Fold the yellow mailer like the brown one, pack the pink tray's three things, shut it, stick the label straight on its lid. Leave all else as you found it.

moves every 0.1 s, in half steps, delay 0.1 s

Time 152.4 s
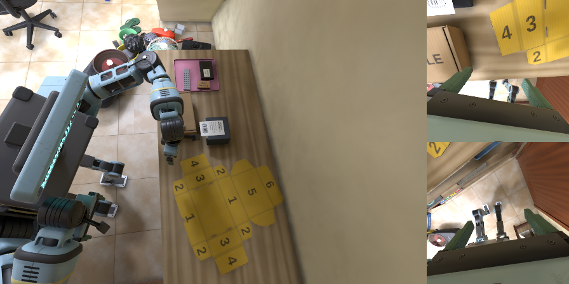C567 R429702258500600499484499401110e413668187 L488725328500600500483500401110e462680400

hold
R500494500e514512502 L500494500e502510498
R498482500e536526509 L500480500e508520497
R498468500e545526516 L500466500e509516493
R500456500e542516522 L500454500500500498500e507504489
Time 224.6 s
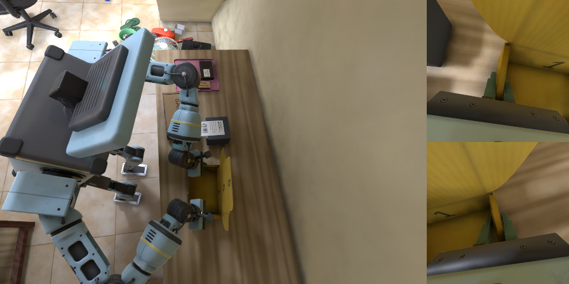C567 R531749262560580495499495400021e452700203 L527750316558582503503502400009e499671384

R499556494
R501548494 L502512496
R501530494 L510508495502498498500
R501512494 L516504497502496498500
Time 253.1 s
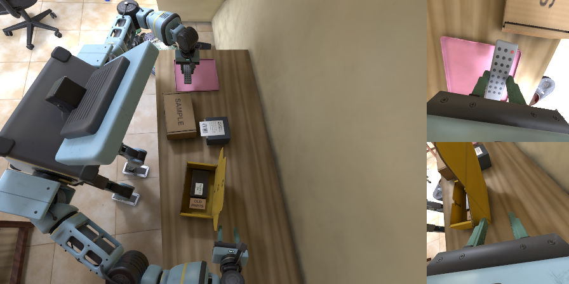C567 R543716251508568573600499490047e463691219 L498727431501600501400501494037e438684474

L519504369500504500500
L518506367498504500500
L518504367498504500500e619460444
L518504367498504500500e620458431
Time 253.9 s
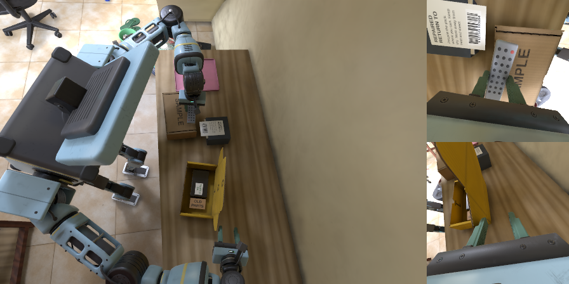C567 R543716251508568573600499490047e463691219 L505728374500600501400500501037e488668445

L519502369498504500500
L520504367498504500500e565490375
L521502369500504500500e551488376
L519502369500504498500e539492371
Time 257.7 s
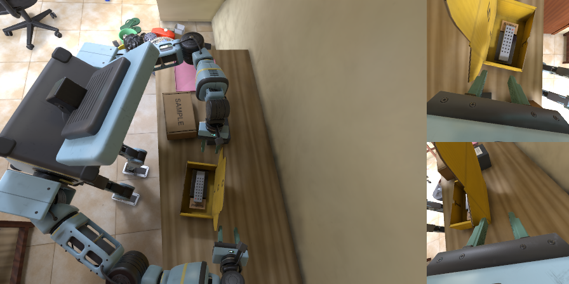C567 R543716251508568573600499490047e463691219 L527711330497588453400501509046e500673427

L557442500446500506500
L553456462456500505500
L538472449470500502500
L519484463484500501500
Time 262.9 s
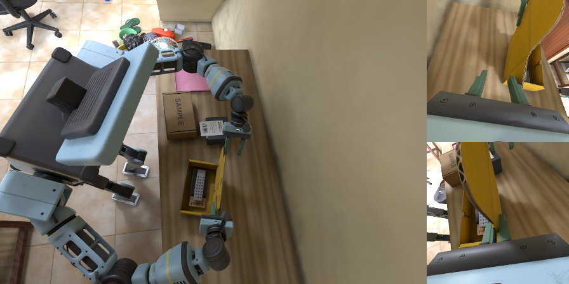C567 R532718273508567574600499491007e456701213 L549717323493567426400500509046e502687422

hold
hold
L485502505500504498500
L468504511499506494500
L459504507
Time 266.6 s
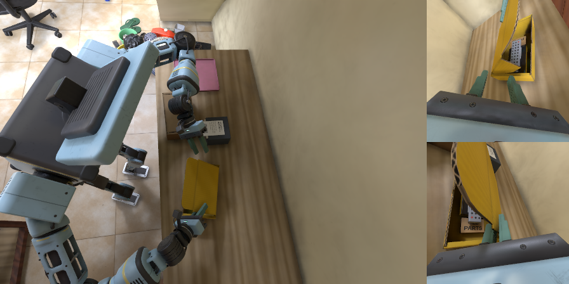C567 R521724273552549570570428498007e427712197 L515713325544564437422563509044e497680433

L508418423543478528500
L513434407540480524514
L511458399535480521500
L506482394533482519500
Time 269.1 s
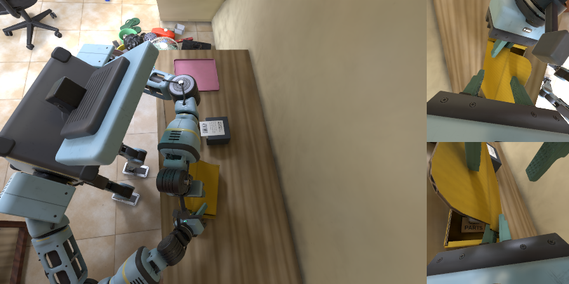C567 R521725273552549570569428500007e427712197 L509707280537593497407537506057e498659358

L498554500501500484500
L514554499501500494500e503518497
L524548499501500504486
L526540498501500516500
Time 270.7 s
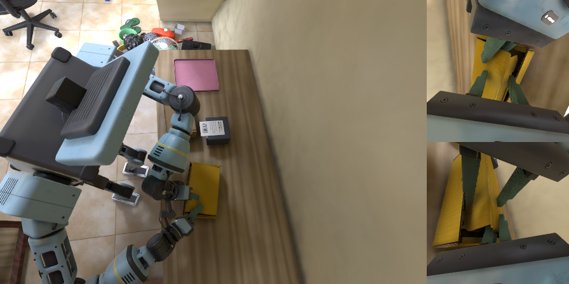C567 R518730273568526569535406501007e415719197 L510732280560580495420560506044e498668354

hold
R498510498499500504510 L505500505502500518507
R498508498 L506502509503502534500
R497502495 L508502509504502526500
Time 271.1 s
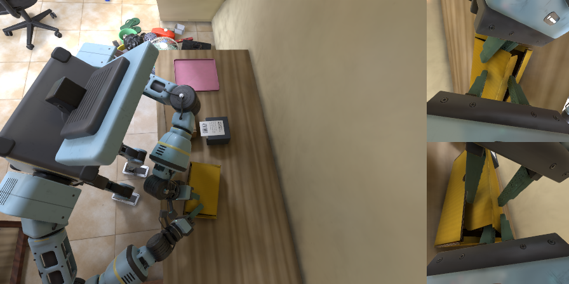C567 R518731273568527569536407501017e415719197 L510732280550587496414550507051e500669357

R494496491 L505502505502502510500
R481490480500498500500
R468484468
R458480456
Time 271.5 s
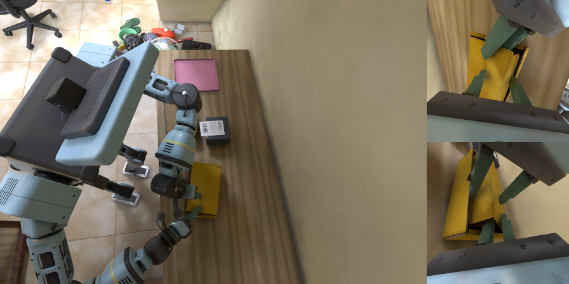C567 R514730269567528569537407502017e410716194 L510732281546589496412546508052e500669358

R450474449
R453460451
R461448461 L502502500501500504500
R474448473 L498504500501500516500
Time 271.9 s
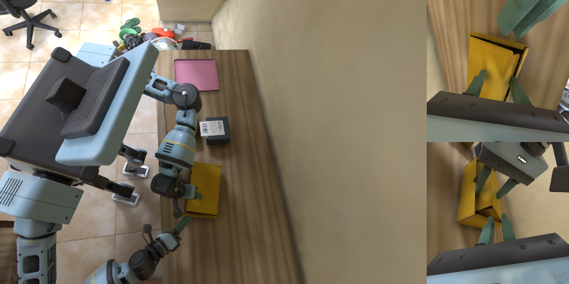C567 R504721259567528569537407502017e397705189 L510732281545589496411545508052e500670358

R484458483 L496508501502500530500
R492478491 L494512501502498536500
R498494498 L494514501502498538500
L494514501504500538500
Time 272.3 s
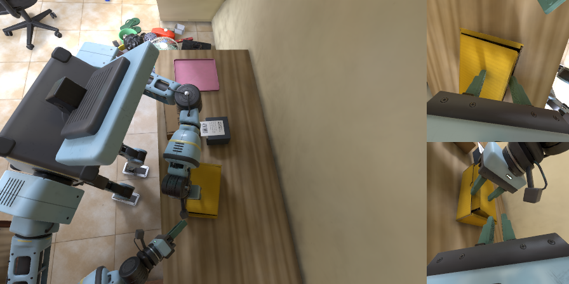C567 R502716257567528569537407502017e395701188 L509733281523597498403523508051e501674359

L496514501503502534500e499518496
L496514499503500532500
R500500500 L498512498502500528500
L498512498502500520500
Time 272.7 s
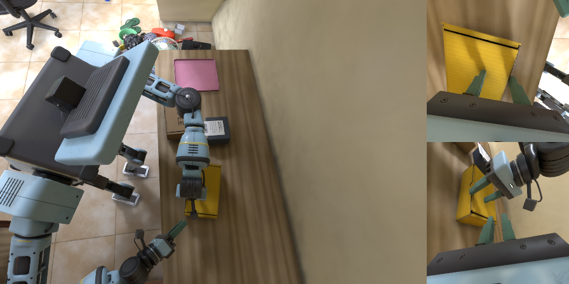C567 R502716257567528569537407502017e395701188 L509736281499600500400499509051e501679358

L500510500501500512500
hold
hold
L500508500500500502500
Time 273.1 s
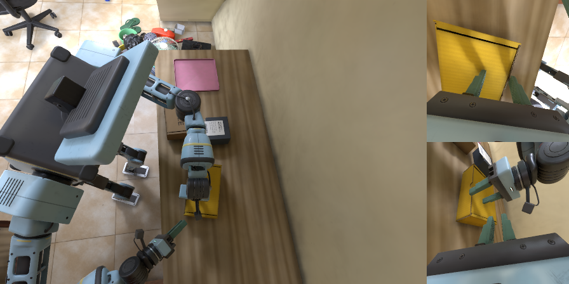C567 R502715257567528569537407502017e395701188 L509736281494600500401494508051e501680358

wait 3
R502500498
R503502497
hold
hold
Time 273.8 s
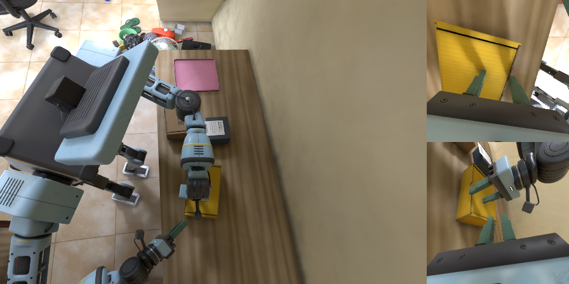C567 R502716257567528569537407502017e395701188 L509736281494600501401494508051e501680358

hold
R502500500
R506500499 L504508499 B498499500
R510500500 L510508500 B495499500
R514500499 L514508499 B493498500
R518500500 L516508501 B492498500
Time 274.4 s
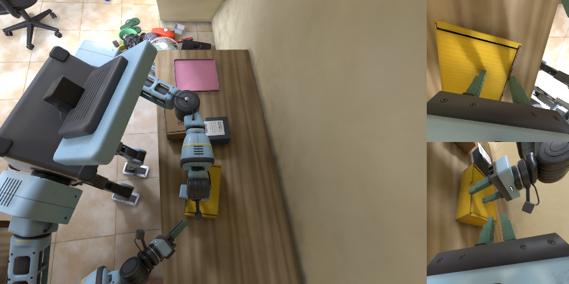C567 R502715257567528569537407502017e395703189 L509736281494600501401494508051e499680357

R523500501 L520508500 B490497500
R525502501e525510503 L525508501 B488497500
R527500500 L529508500 B487497500
R529500500 L529508500 B486496500
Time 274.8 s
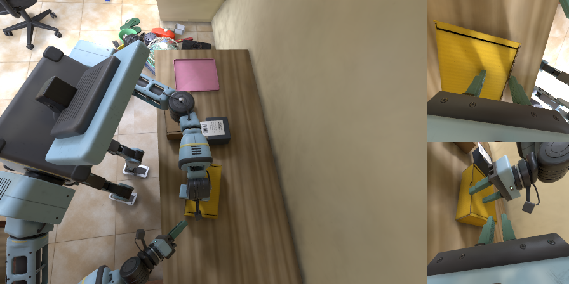C567 R502715257567528569536407502017e395706189 L509736281494600501401494509051e493680356

R533500501 L531508501 B485496500
R533500499 L531508501 B485496500
R531500501 L531508501 B485496500
R531502501 L531508501 B486496500
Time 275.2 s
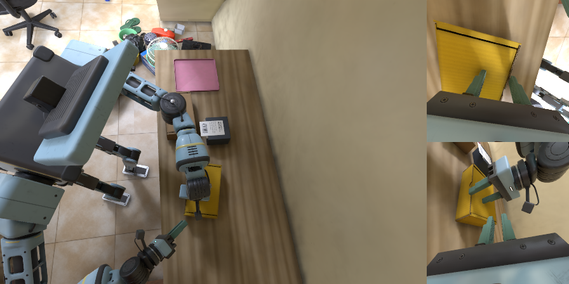C567 R502715257567528569536407502017e395710191 L509736281494600500401494509051e486681354

R529502500 L529508500 B486497500
R526502498 L527508500 B487497499
R525500501 L523508501 B489497499
R520500500 L518508500 B491497500
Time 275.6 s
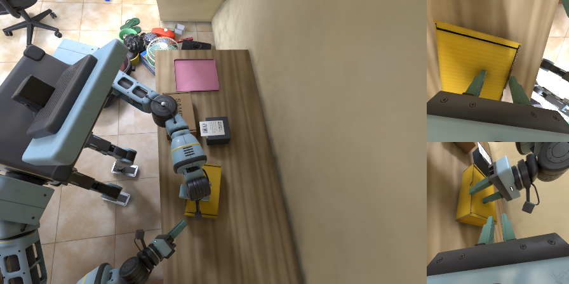C567 R502715257567528569536407502017e394712193 L509736281494600501401494509051e478681350

R516502499 L514506499 B493498500
R510500500 L510506498 B495499500
R508500500
hold
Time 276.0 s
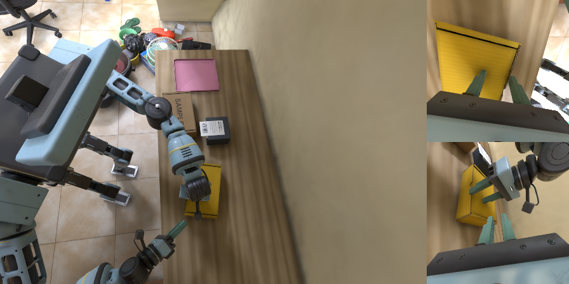C567 R502715257567527569536407502017e394713194 L509736281494600501401494508051e475681348

L500508500
R500502500
hold
hold
L502484500500500500500
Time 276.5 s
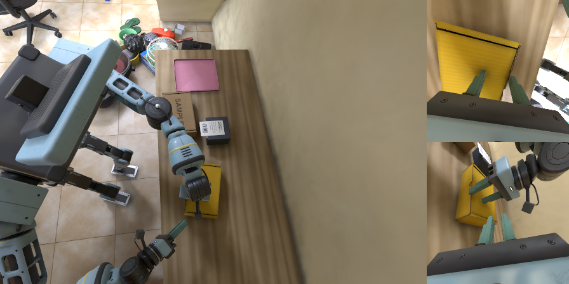C567 R502715257567527569536407502017e394713194 L509736281494600501401494508051e475681349

R502502502498500502517 L500466502502500498479
R508500508495504513500 L498462521507494486500
R512500516491510526500 L493468542513488475500
R518500525485514536500 L493466563517482466500
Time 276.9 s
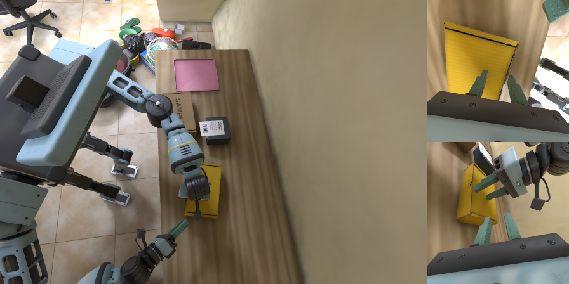C567 R503716258566534567543410503034e398710193 L509730284501600504400501505031e478676355

R522504528483518545500 L490460578521478456500e521446561
R527504531480520551500 L490458586526476449500
R530504532478522558500 L490460594529474445500
R530502536476524560500 L492470602530472442500e493434526
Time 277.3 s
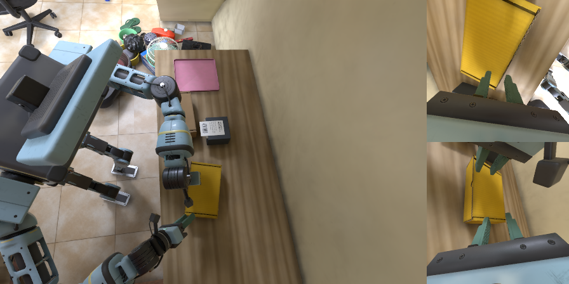C567 R509717264557564552572430507034e417702199 L507722301533592523407536492030e481665366

R528504537476524560500 L496484605530472440500e479416507
R527504537477524562500 L501496606530472440500e468418486
R526506535478524560500 L505510607530472442500e476458475
R524504534479522556500 L509524609531472444500e490500472
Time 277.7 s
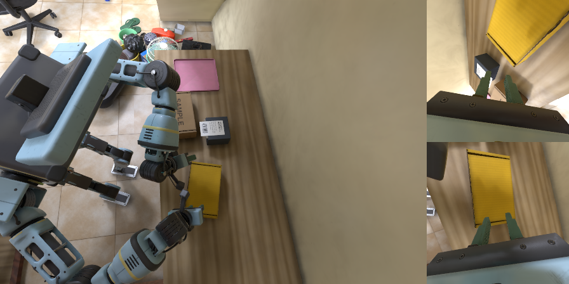C567 R515717272528591531595470500034e441690218 L506719324561562550434574488030e477650365

R521502528482516547500 L513540606529472447500e491518459
R514502519486512532500 L514548593525478454500e495532458
R508502508493506516500 L516550564514486472500
L515546533506494489500
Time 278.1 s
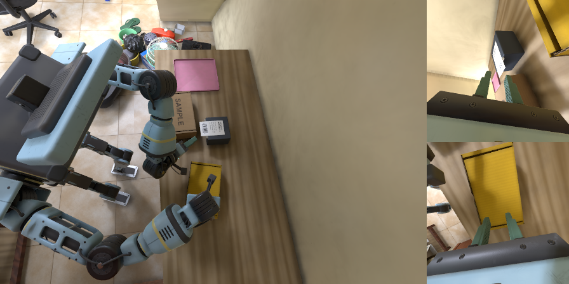C567 R519718277502598518600500491034e452683235 L509728346567527570467594495030e476657359

L511528512
hold
hold
hold
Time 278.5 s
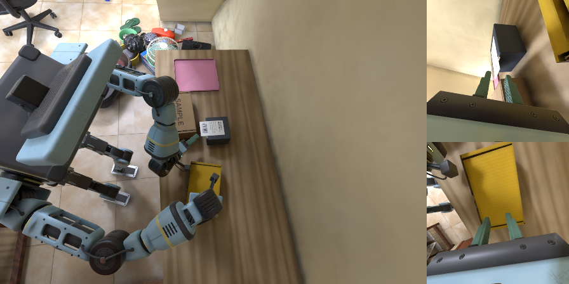C567 R519718277501598517600500491034e452683235 L511733348566524571470595496030e477660359

hold
L498500500
hold
hold
L515510511
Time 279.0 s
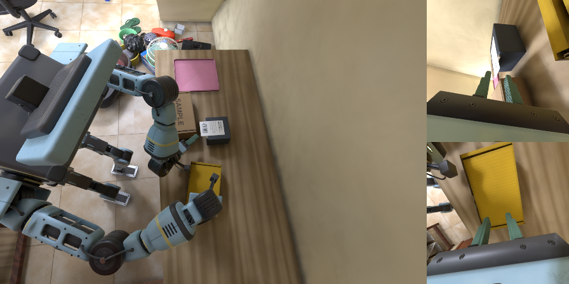C567 R519718277501598517600500491034e452683235 L511733348566524571470595496030e477660359

L532518524
R500500500 L538516535
L536506535500500500470
L521500522
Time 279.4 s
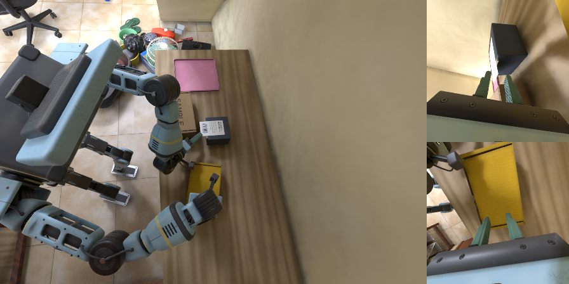C567 R519718277501598517600500491034e452683235 L517735354566524571470595496030e479661363

hold
hold
hold
hold
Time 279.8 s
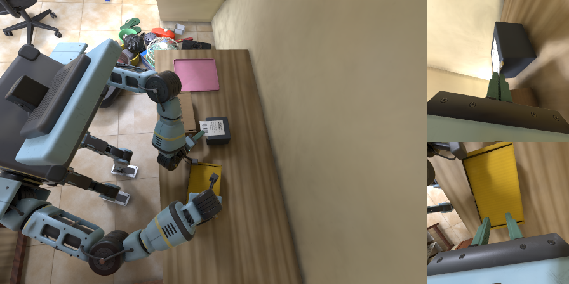C567 R519718277502598518600500491034e452683235 L519734356566522572472596497000e479661364

L500512498
L504500499
L510486500e495476507
L521466502
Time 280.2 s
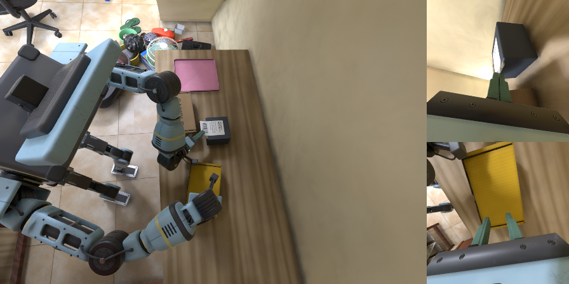C567 R519718277501598517600500491034e452683235 L519733356566523571471596497000e479659364

L529450504
L532448505
L528446504
L527444502
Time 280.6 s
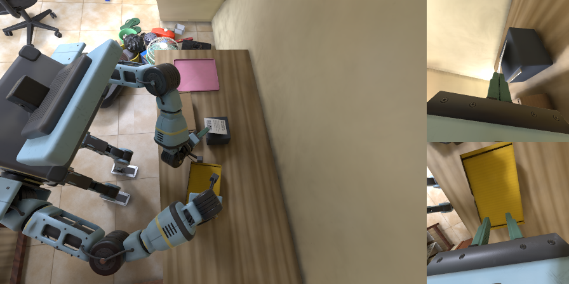C567 R519718277501598518600500491034e452683235 L525723357566524571470595496000e478651369

L527446502500502500500
L529444500500504500500
L527444492500512500500e494472530
L510462463500536500500e498478537
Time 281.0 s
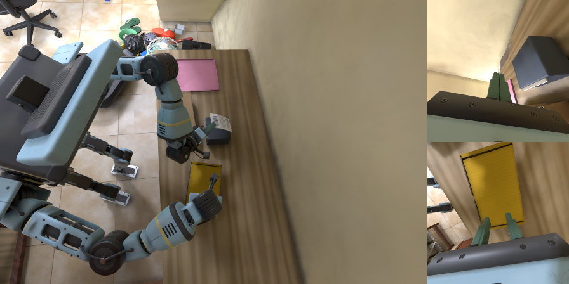C567 R519718277501598518600500491034e452683235 L531711357568524570469595497000e476644374

L494484434500562500500e502486545
L483498420500574500500e510502557
L478506417500576500500e522528571
L476512417500576500500e527550578
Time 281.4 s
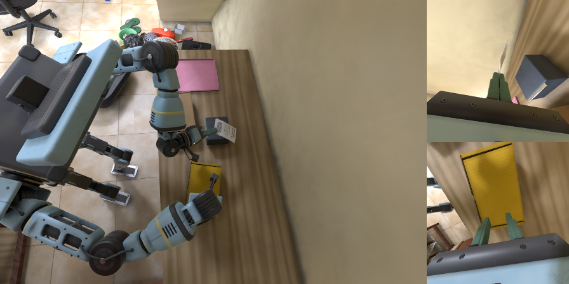C567 R519718277502598518600500491034e452683235 L529707342591525533471595510000e478645386

L476512417500576500500e522552581
L478510417500576500500e515554579
L476510417500576498500e506538574
L476510417500578498500e500530564
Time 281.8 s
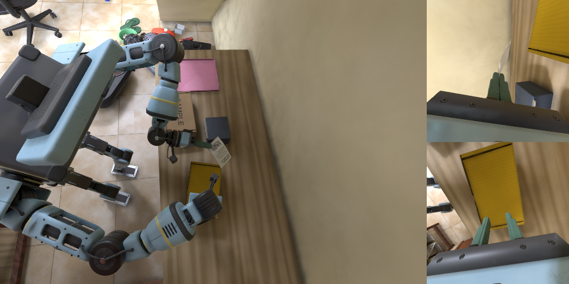C567 R519718277502598518600500491034e452683235 L524709324595525479481595524000e482655402

L475514415502578500500e499536562
L477514415500578500500
L478522419500574502500
L485534442502550502500
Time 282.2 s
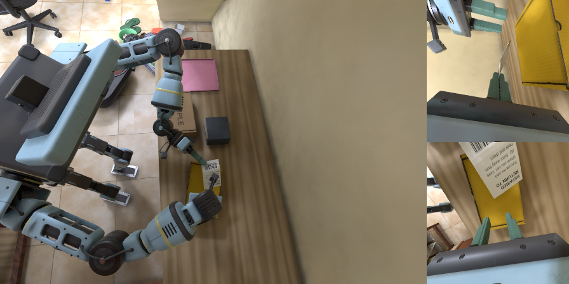C567 R519718277501598517600500491034e452683235 L519711306568524431498595530000e482662412

L491546467502526500500
L497532484
L501512496498502502500
hold
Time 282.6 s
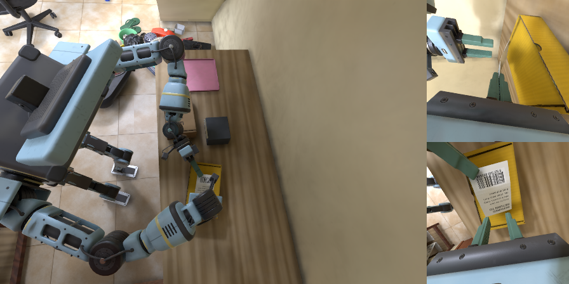C567 R519718277501598517600500491034e452683235 L517718299555524420503595531000e483668412

hold
R501508504500500500530 L499518506
R502514510 L498536511e502524502
R503522516 L500550516
